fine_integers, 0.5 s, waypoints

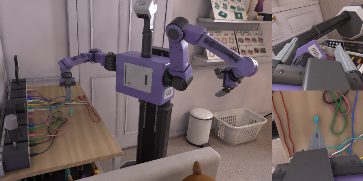R 329 -371 97, 21 35 -91, 86 -51 0, 2. L 34 438 304, -48 -56 -67, 69 24 -69, 94. Base. Camera 1177 722 675, -77 -53 -36, -59 81 5
32854,-37062,9660,-25089,-14235,-5405,164,3391,43765,30444,-14196,-23702,12021,9400,0,0,0

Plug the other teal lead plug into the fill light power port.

31631,-36782,9546,-25213,-14084,-5364,0,3443,43785,30431,-14194,-23704,12030,9400,15,0,4
